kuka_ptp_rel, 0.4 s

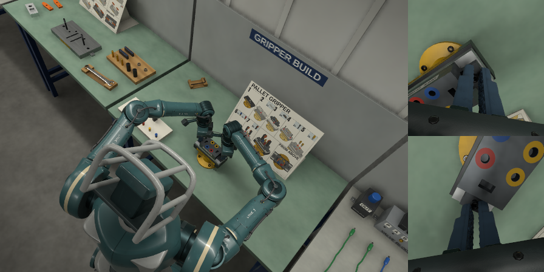R joints 90 24 -92 78 90 -87 -60, 534 -106 111, 0 0 -100, 91 41 0, 9. L joints 103 3 -121 56 -62 74 160, 570 32 109, 0 0 -100, 91 41 0, 8. Torso joints 459. Base. Camera -185 -212 1253, 55 17 -82, 44 -89 11

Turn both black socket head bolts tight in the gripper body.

R: PTP_REL {A1 -0.38, A2 0.51, A3 0.12, A4 1.26, A5 -0.50, A6 0.19, A7 39.12}
R: GRIP(0.0)
L: PTP_REL {A1 -2.35, A2 0.30, A3 3.83, A4 -1.68, A5 -4.06, A6 1.96, A7 -38.23}
L: GRIP(0.0)
SET_torso({t1 2.6})
